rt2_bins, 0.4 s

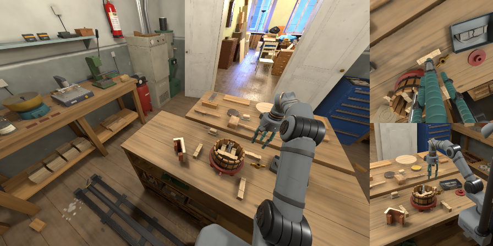R 673 44 168, 0 0 -100, 25 -97 0, 56. Base. Camera 14 209 762, 66 36 -66, 48 -88 0

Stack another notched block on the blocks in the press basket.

0 129 127 65 128 130 173 144 128 128 128
